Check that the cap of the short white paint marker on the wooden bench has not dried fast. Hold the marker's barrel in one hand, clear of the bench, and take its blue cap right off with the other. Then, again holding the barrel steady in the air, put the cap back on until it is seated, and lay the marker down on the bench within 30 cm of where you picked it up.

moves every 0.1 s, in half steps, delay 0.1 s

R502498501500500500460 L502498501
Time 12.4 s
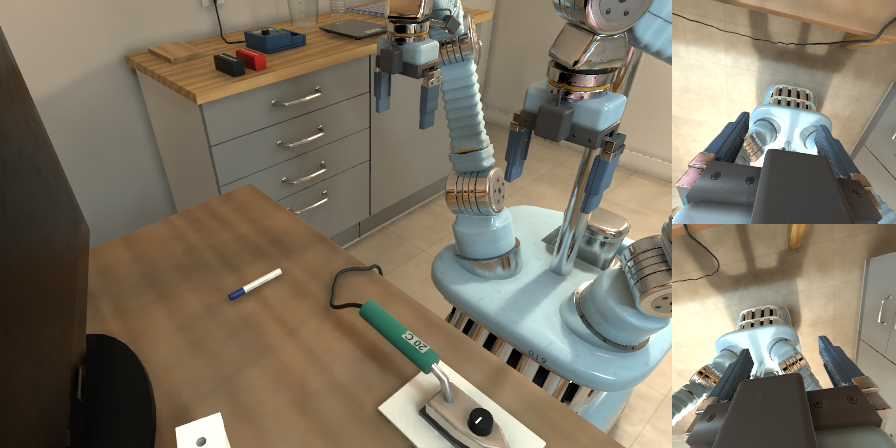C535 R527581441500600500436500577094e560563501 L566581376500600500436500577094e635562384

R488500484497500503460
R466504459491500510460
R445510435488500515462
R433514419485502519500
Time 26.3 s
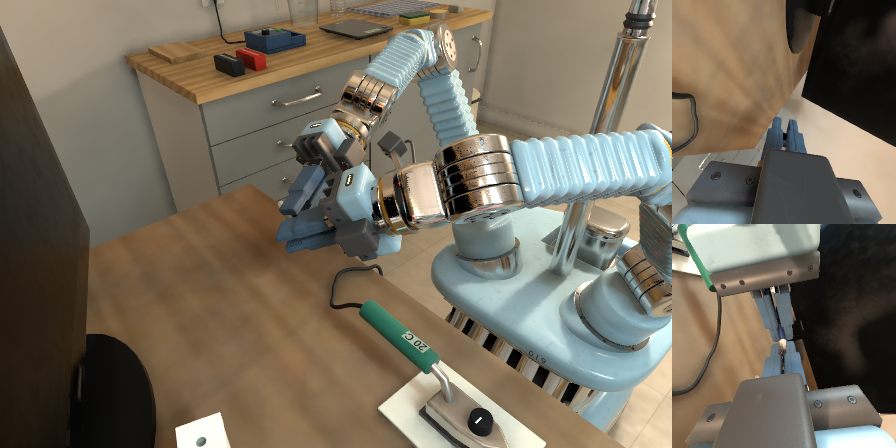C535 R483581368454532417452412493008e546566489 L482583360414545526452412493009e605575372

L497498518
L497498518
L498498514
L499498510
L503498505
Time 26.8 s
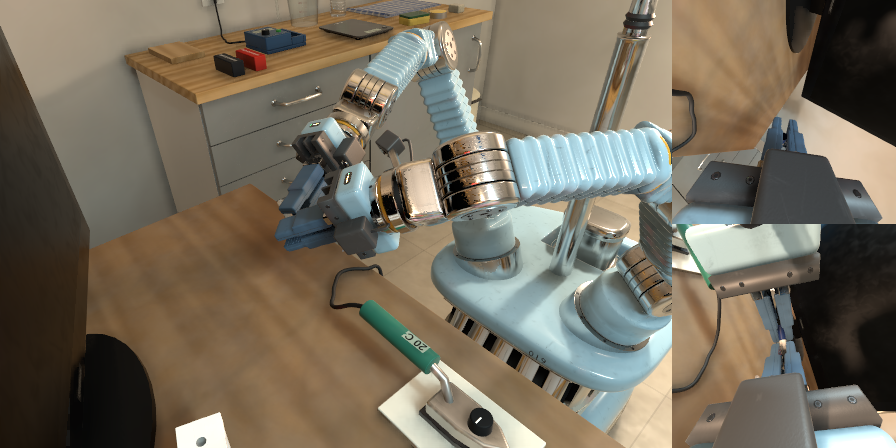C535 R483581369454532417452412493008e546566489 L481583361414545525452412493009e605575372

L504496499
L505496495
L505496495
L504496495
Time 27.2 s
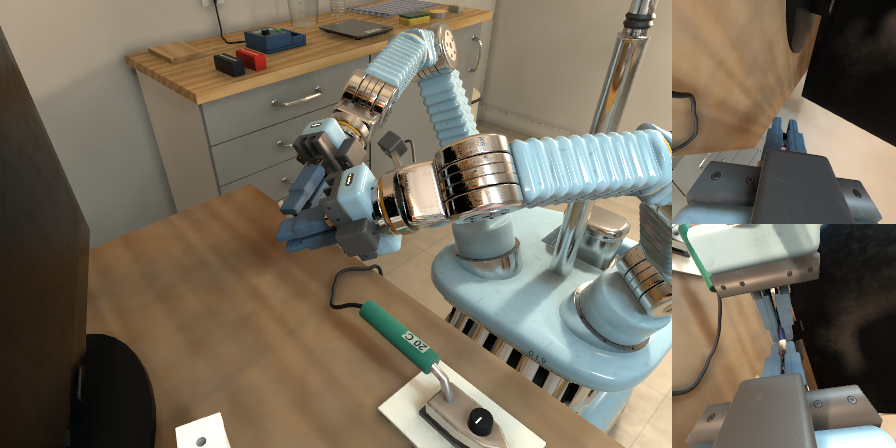C535 R484581368454532417452412493008e546566488 L482583360414545526452412493009e605575372

hold
hold
hold
L504496501500500500527
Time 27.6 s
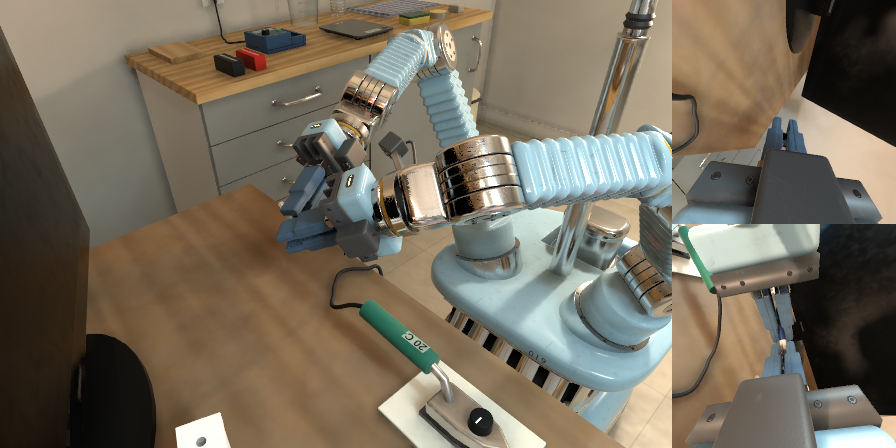C535 R484581367455531417452412493008e545566488 L482583359415545526452412493009e605575372

L506496502
L524486496
L547474488
R499496502499504496500 L571462484
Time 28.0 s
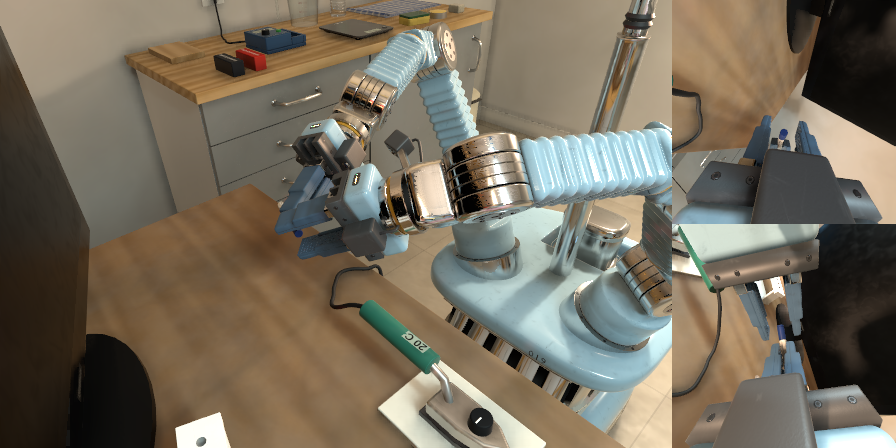C535 R484581367454531417452412493008e545566488 L487581358415545526452412493036e609573371

R493496504499510489500 L584458488
R488494505498514483500 L593458494
R484496506495518480500 L592462498
R481496507494524476500 L587464501
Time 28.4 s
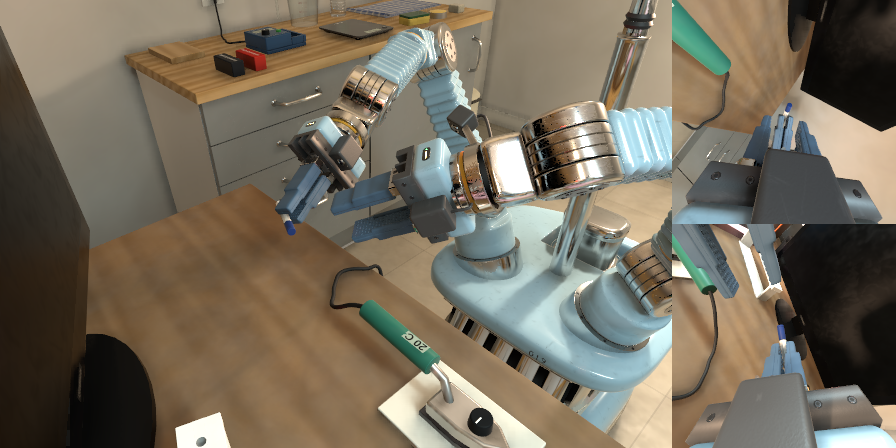C535 R481581368451535420444417498008e545566487 L503574356414544526452412493036e622568372

R479496509495526474500 L578468503
R479496509495526474500 L562476502
R478496511495526474500 L543482503
R478496511495528472500 L524488502
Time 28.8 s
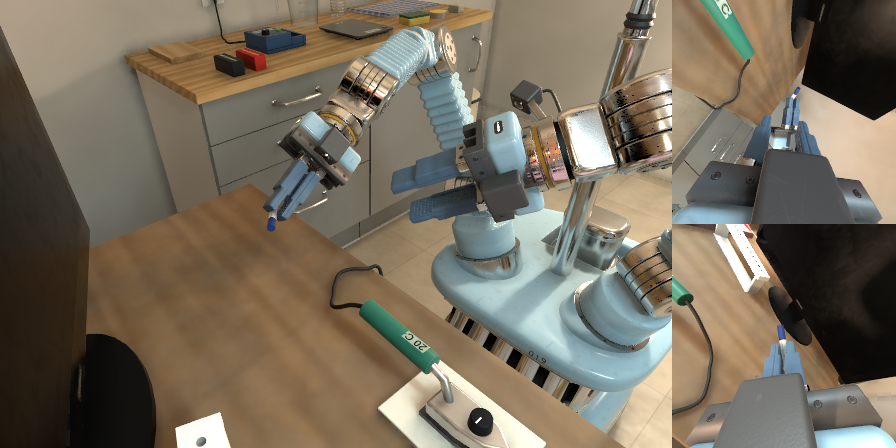C535 R476581370444543429429431515008e544566483 L518568356414545526452412493036e637565374

R481496509495526472500
R481496509495526472500
R479496509495526474500
R481498509497526474500
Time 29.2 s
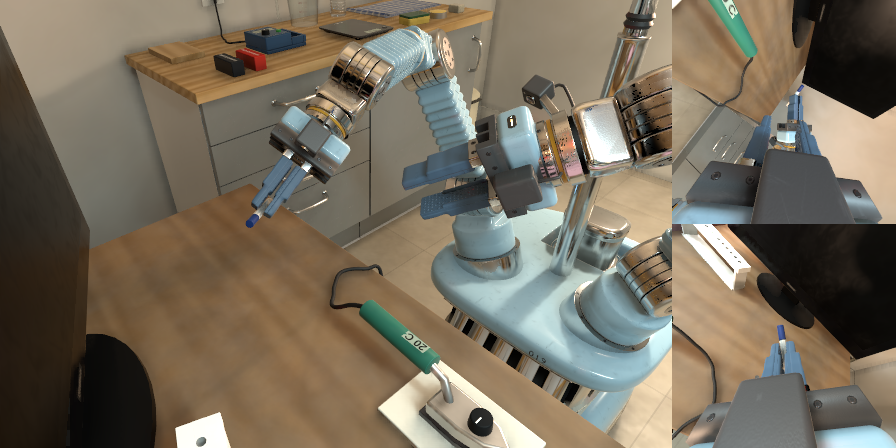C535 R472581372441552439421448532008e542567478 L519568357415545526452413493036e638565374

R483500510495526474500
R485508508495528472500
R486518506495528472500
R489530501495526474500
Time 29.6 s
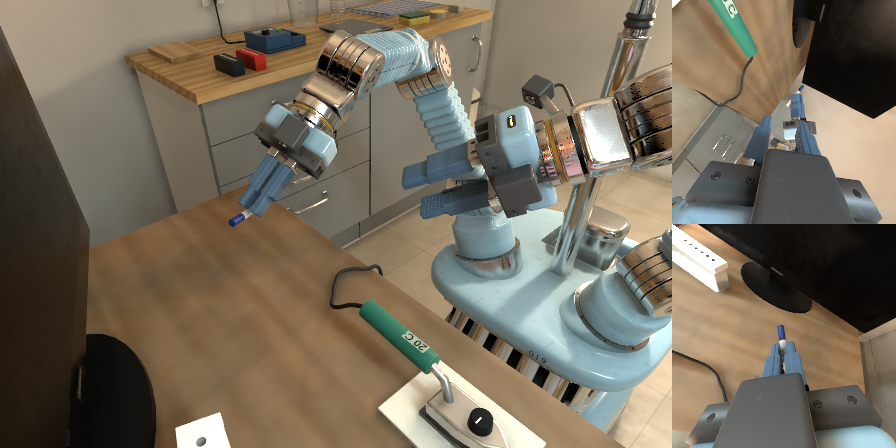C535 R469582373441561447420464547008e540569473 L519567357415545526452413493036e638565374

R493538502495526474500
R496544501495526474500
R496550499495526472500
R498552499495524474500
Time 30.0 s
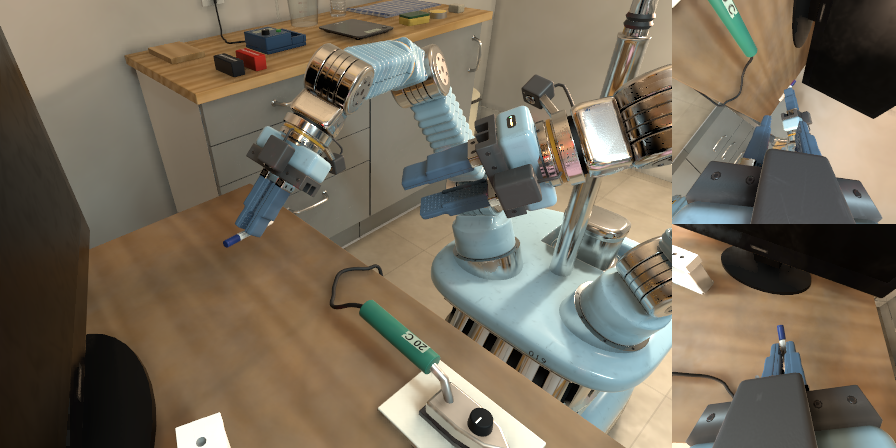C535 R467593373446572457426483565008e537572466 L519567357415545526452413493036e638565374

R498554499497524474500
R500552500498520479500
R501552498497518481500
R498548499497512487500
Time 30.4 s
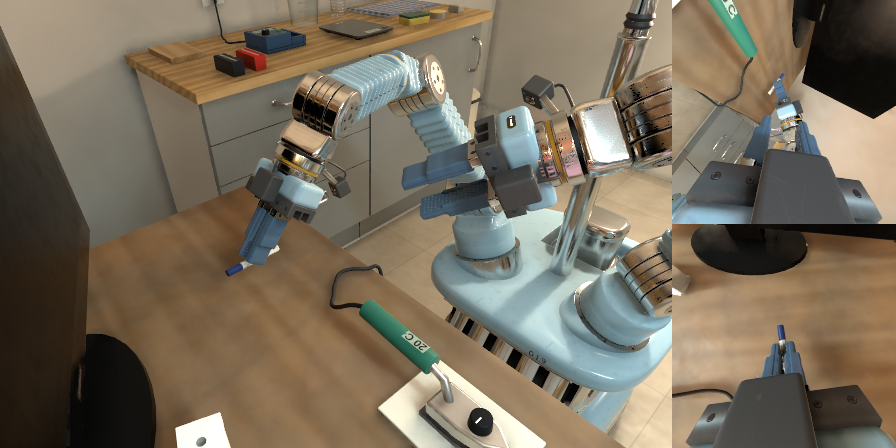C535 R466605373452579463435497576008e535574462 L519567357415545526452413493036e638565374

R498544499498506491500
R500532500
R500518500
R502508501
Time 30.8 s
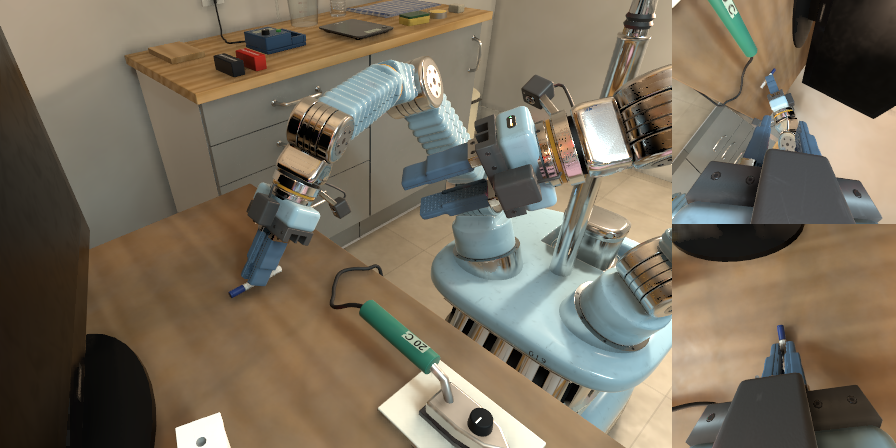C535 R466612372454581463437500578008e534575462 L519567357415545526452413493036e638565374

hold
hold
R501496502500502500526
hold
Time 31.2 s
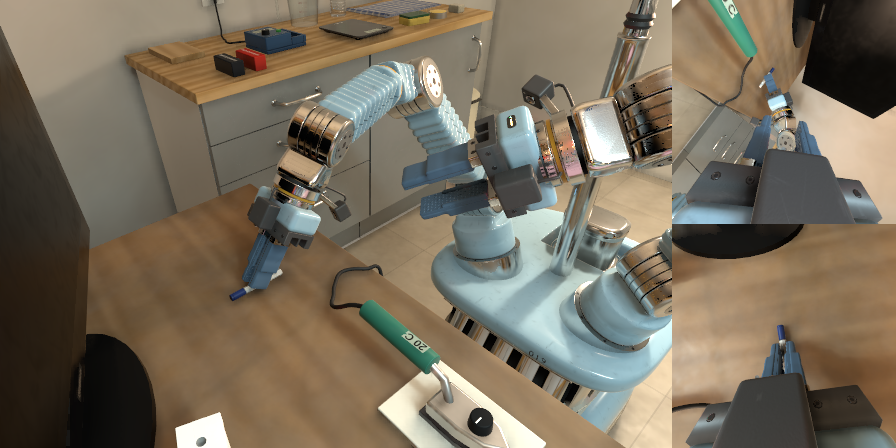C535 R466613373454581464438500578014e534574462 L519567357415545526452413493036e638565374

R500496500
hold
R502494501
R507478506
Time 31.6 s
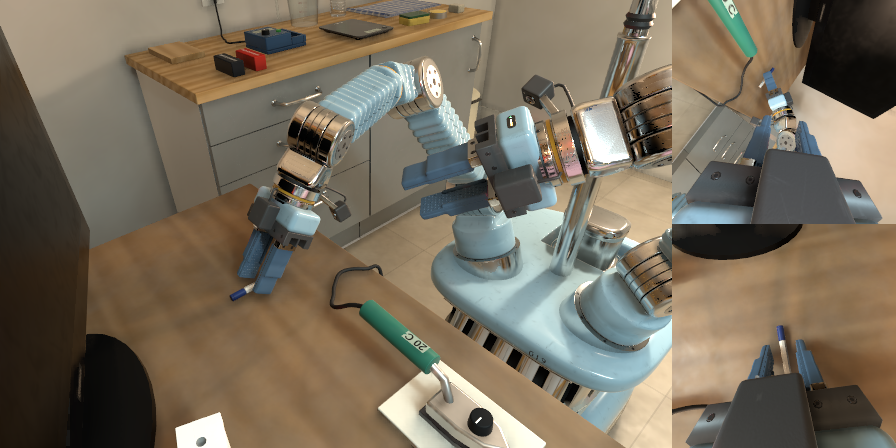C535 R466613372454581464438500578034e534575462 L519568357415545526452413493036e638565374

R513458512
R527440528
R542432543
R556430555
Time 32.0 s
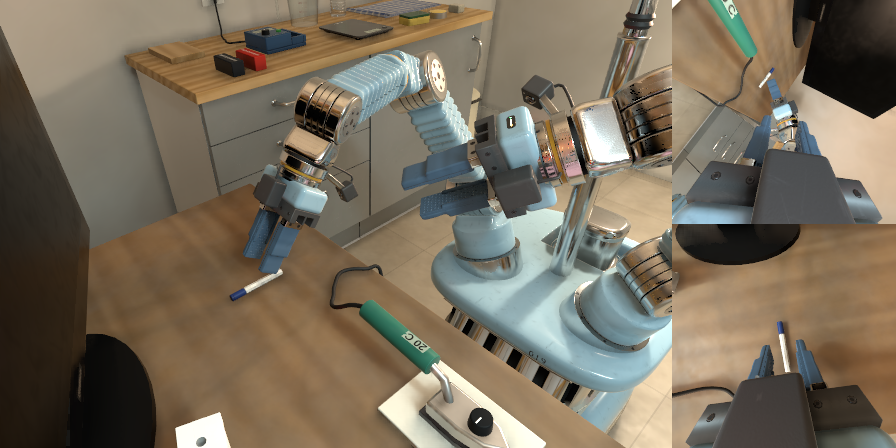C535 R471602378454581464438500578034e538571467 L519567357415545527452413493036e638565374

R561436558
R559444558
R556450555
R544460543500500500500
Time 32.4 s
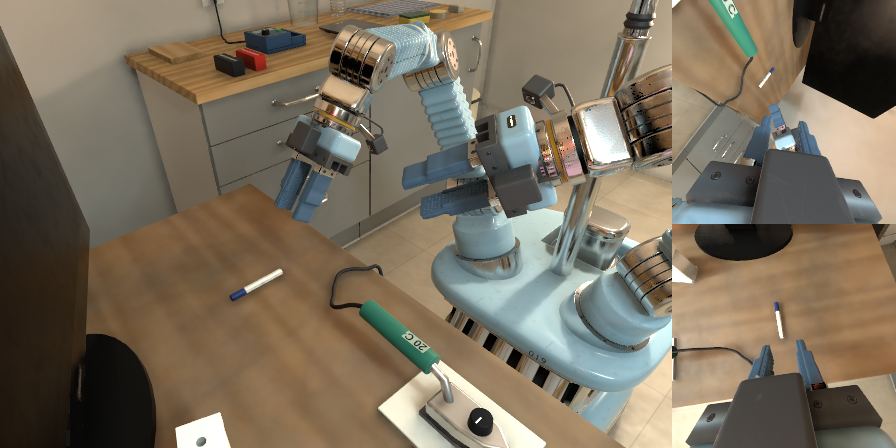C535 R483590389454581463438500578034e546566479 L519567357415545527452413493036e638565374

R533470532
R517484515
R507494506
hold
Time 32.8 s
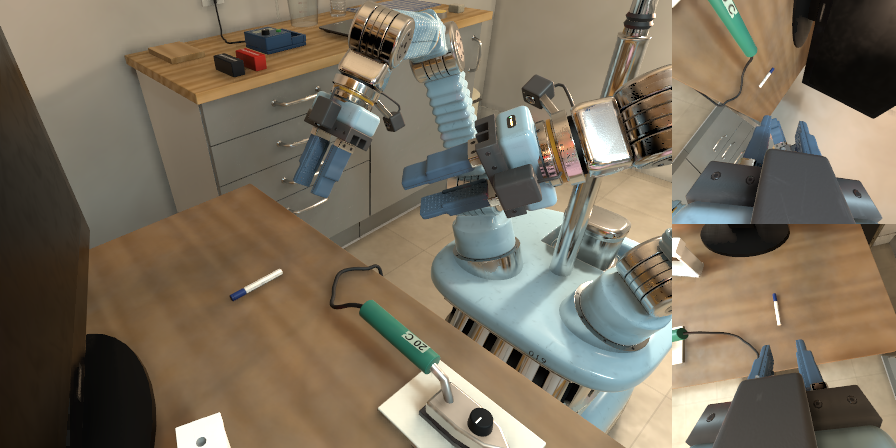C535 R487587393454581463438500578034e548565483 L519568357415545526452413493036e638565374

hold
hold
hold
hold
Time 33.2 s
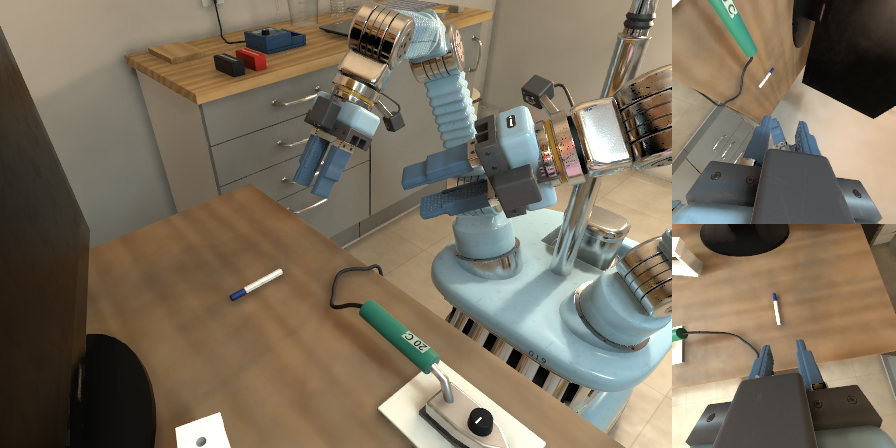C535 R487587393454581463438500578034e548565483 L519567357415545526452413493036e638565374

hold
hold
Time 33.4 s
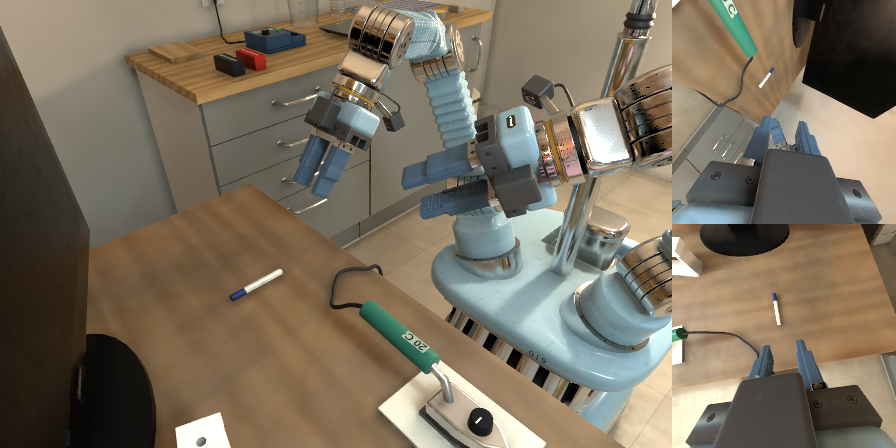C535 R487587393454581463438500578034e548565483 L519567357415545526452413493036e638565374

R501496502
done
